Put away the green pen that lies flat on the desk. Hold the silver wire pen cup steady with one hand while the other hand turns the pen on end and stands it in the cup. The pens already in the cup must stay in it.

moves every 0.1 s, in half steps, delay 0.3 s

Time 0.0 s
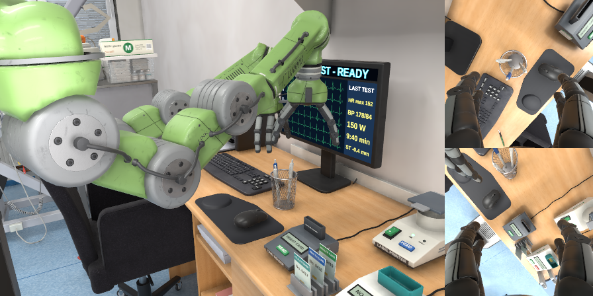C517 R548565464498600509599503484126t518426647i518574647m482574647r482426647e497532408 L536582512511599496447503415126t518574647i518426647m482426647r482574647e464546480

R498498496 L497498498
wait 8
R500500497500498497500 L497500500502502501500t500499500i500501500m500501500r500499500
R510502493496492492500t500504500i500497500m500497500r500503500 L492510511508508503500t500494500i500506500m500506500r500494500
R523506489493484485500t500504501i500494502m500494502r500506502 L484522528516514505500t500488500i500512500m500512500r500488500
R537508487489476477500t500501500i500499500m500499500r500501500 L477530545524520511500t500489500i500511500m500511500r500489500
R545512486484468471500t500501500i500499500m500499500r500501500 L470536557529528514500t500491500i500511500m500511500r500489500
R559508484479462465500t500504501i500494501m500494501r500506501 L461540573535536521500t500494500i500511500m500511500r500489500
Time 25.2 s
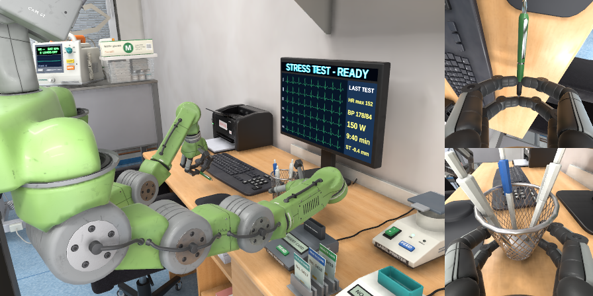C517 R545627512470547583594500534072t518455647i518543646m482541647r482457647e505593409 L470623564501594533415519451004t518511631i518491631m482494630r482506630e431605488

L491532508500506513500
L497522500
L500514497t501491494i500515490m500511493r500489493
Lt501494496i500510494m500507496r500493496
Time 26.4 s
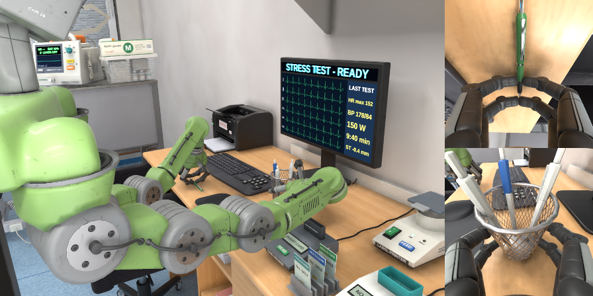C517 R545627512470547583594500534072t518455647i518543646m482541647r482457647e505593409 L465635571485593535409501459004t518511631i518491631m482494630r482507630e434611492

Lt500511500i500488500m500486501r500514501
Lt500507500m500488501r500512501
Li500494499
Lt500500499m500497500
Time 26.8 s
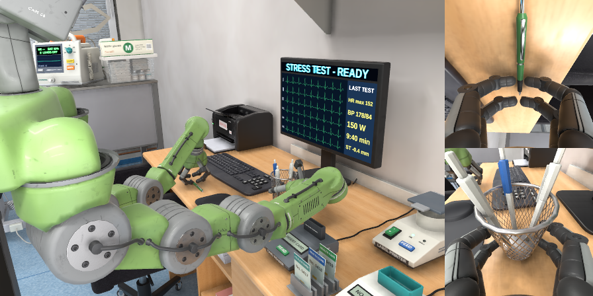C517 R545627512470547583594500534072t518455647i518543646m482541647r482457647e505593409 L465635571485593535409501459015t518517631i518486631m482488630r482512630e434611492

hold
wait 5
L502494491503500502500
L506486482508500503500
L511482468511502506500
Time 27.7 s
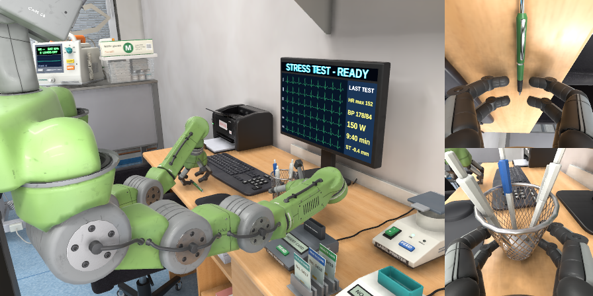C517 R545627512470547583594500534072t518455647i518543646m482541647r482457647e505593409 L465635571485593535409501459028t518522630i518478630m482478631r482522631e434611492

L516480455514502508500
L519484447517502507500
L519490447518502509500
L516496455514500508500
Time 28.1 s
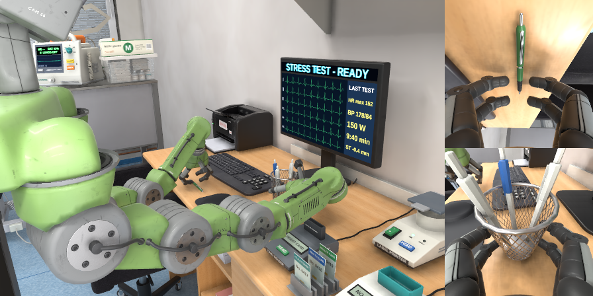C517 R545627512470547583594500534072t518455647i518543646m482541647r482457647e505593409 L466633567483590539408501460028t518522630i518478630m482478631r482522631e435612488

L513500465511500506500
L508502479506500505500
L503500490
hold
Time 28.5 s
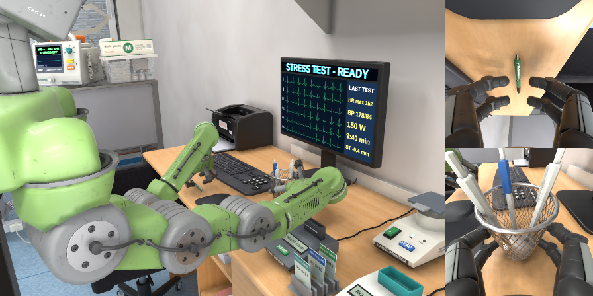C517 R545627512470547583594500534072t518455647i518543646m482541647r482457647e505593409 L470631557479584551408500461028t518522630i518478630m482478631r482522631e435617479

hold
hold
L501502498500498500500
L500508500500494500500
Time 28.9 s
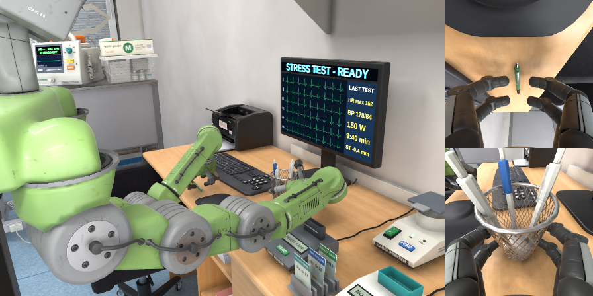C517 R545627512470547583594500534072t518455647i518543646m482541647r482457647e505593409 L471631555477582553408499461028t518522630i518478630m482478631r482522631e435618477

L500510500
L501510498
L500508497
L497506498
L498504499
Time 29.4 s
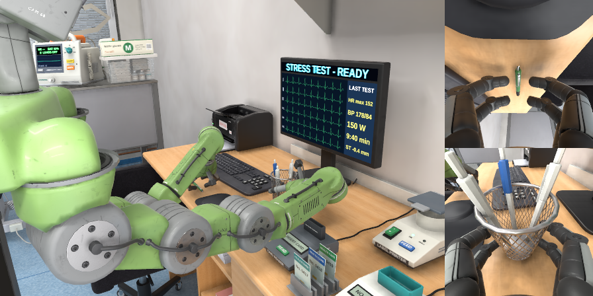C517 R545627512470547583594500534072t518455647i518543646m482541647r482457647e504593409 L472633555476582552409499459028t518522630i518478630m482478631r482522631e436618477

L500504497
L500502497
L500502497
L500504497
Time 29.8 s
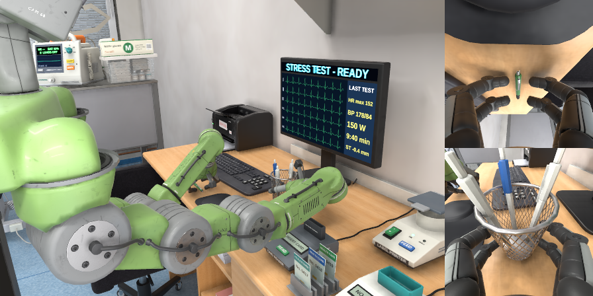C517 R545627512470547583594500534072t518455647i518543646m482541647r482457647e505593409 L472635555476582552409499458028t518522630i518478630m482478631r482522631e435619477

Li500500501
L500498497
Lt500500501
hold
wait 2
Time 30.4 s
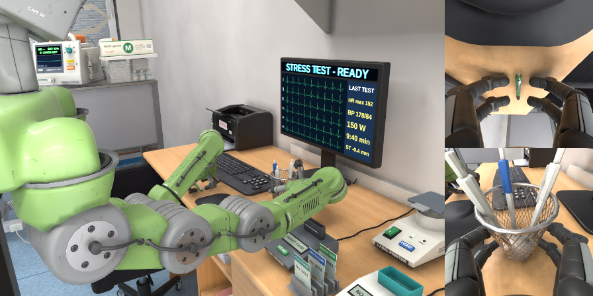C517 R545627512470547583594500534072t518455647i518543646m482540647r482457647e505593409 L472635555476582552409500459028t518522630i518478630m482478631r482522631e435619477

hold
Lt500498500i500501501m500502500r500498500
Lt500495500i500505501m500505500r500495500
Li500505500m500505500r500495500
Lt500496500i500505500m500505500r500495500
Li500505500m500505500r500495500
Lt500497500i500505500m500505500r500495500
Lt500497500i500505500m500505500r500495500
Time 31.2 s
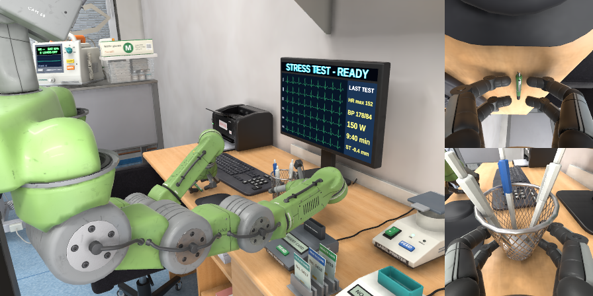C517 R545627512470547583594500534072t518455647i518543646m482541647r482457647e505593409 L472635555476582552409500459020t518518631i518481631m482482631r482518631e436619477

Lt500497500i500505500m500505500r500495500
Lt500496500i500505500m500505500r500495500
Lt500496500i500505500m500505500r500495500
Lt500501500i500499500m500505500r500495500
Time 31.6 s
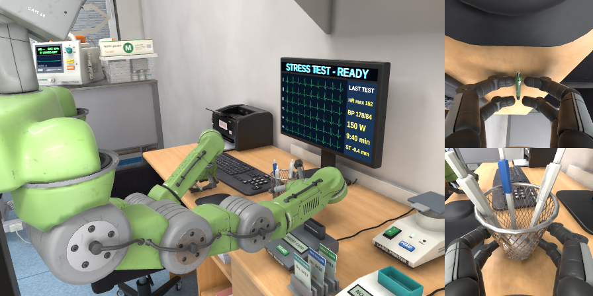C517 R545627512470547583594500534072t518455647i518543646m482541647r482457647e505593409 L472635555476582552409499459011t518514631i518487630m482488631r482512631e435619477

Lt500498498i500505497m500505497r500495497
Lt500493495i500512492m500510492r500490492
Lt500489493i500518489m500516488r500484488
Lt500492495i500513492m500511492r500488492
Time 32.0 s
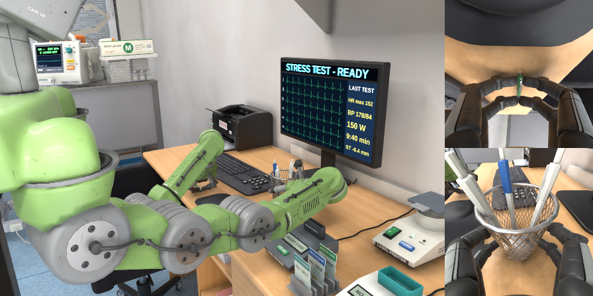C517 R545627512470547583594500534072t518455647i518543646m482541647r482457647e504593409 L472635555476582552409499459006t518512631i518490631m482493631r482507631e435619477

Lt500495498i500508496m500506496r500494496
Lt500496498i500507496
hold
hold
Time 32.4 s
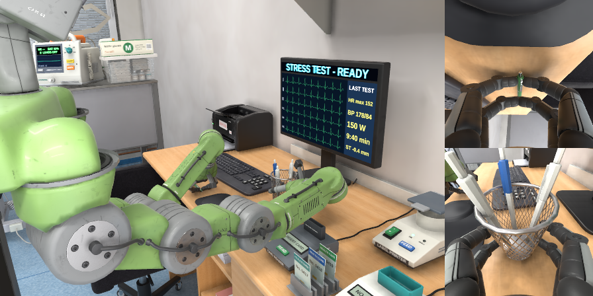C517 R545627512470547583594500534072t518455647i518543646m482541647r482457647e505593409 L472635555476582552409499459005t518512630i518491630m482494629r482506629e435619477

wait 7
L498494499
L498490499
L500488497t500494497i500509495m500508496r500492496
L500486497
L500484497
L497484498
hold
